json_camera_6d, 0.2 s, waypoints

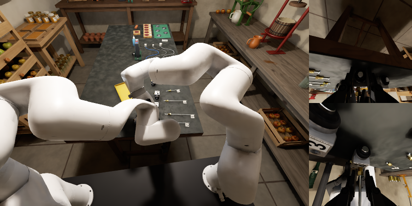R -13 87 697, 42 87 27, 76 -50 42, 20. L -1 141 700, -20 19 96, -92 30 -25, 26. Camera 661, 0 -63 -77
{"right": {"position": [-0.013, 0.087, 0.697], "rotation": [-0.501, -0.032, 0.865, 0.759, -0.497, 0.421], "gripper": 0.020}, "left": {"position": [-0.001, 0.141, 0.700], "rotation": [0.336, 0.935, -0.117, -0.921, 0.299, -0.250], "gripper": 0.026}}

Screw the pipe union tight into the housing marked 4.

{"right": {"position": [-0.015, 0.087, 0.695], "rotation": [-0.693, 0.215, 0.688, 0.364, -0.719, 0.592], "gripper": 0.020}, "left": {"position": [-0.001, 0.141, 0.701], "rotation": [0.336, 0.934, -0.118, -0.921, 0.300, -0.247], "gripper": 0.000}}
